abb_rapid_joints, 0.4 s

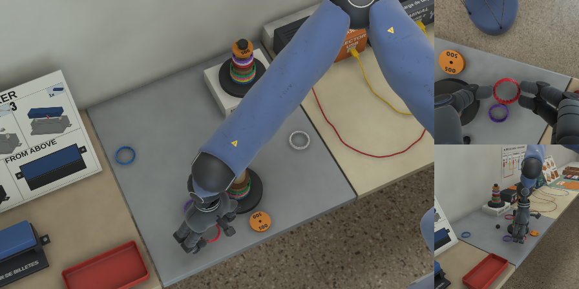R joints 115 2 -111 113 -61 15 110, 573 176 41, 0 1 -100, 0 100 1, 46, tips 0 -36 160, 15 32 160, -15 33 160. Torso joints 600. Base. Camera 46 493 1584, 40 -27 -88, -61 -79 -3
MoveAbsJ [115.0,2.1,-111.3,112.8,-61.3,14.9,110.1], vmax, fine, tool0;
g_MoveTo 45.8;
Set_thumb [0.0,-35.9,159.8];
Set_index [15.2,32.1,159.6];
Set_middle [-15.2,32.6,160.3];
Set_torso [600.0];
Set_base [0.0,0.0,0.0];

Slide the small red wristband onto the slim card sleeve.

MoveAbsJ [121.2,5.4,-107.4,113.1,-64.1,22.7,108.4], vmax, fine, tool0;
g_MoveTo 43.2;
Set_thumb [0.0,-34.7,159.7];
Set_index [15.2,30.8,159.1];
Set_middle [-15.2,31.7,159.8];
Set_base [-0.2,0.0,0.0];
